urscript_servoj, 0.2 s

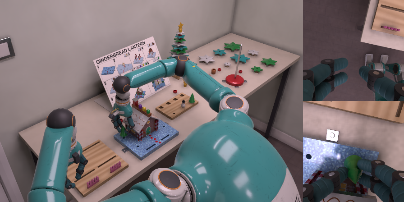R joints 123 52 -77 99 98 -89 70, 510 -54 73, 2 1 -100, 100 9 2, 11, tips 0 -15 145, 12 14 146, -12 13 146. L joints 133 108 -71 125 -61 103 -39, 372 328 204, 1 -1 -100, 0 -100 1, 15, tips 0 16 145, 12 -16 147, -12 -16 147. Torso joints 331. Base. Camera -187 671 937, 49 -65 -58, -80 -60 0
servoj([2.1495, 0.9005, -1.3470, 1.7355, 1.7128, -1.5455, 1.2212]) # right
rq_move(232) # right
set_thumb([0.000, -0.015, 0.145]) # right
set_index([0.012, 0.014, 0.146]) # right
set_middle([-0.012, 0.013, 0.146]) # right
servoj([2.3136, 1.8824, -1.2456, 2.1790, -1.0641, 1.8050, -0.6866]) # left
rq_move(224) # left
set_thumb([0.000, 0.016, 0.145]) # left
set_index([0.012, -0.016, 0.147]) # left
set_middle([-0.012, -0.016, 0.147]) # left
set_torso([0.331])
set_base([0.000, 0.000, 0.0000])

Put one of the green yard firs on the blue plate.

servoj([2.1413, 0.8981, -1.3504, 1.7367, 1.7050, -1.5395, 1.2228]) # right
rq_move(255) # right
set_thumb([0.000, -0.007, 0.142]) # right
set_index([0.012, 0.008, 0.144]) # right
set_middle([-0.012, 0.005, 0.144]) # right
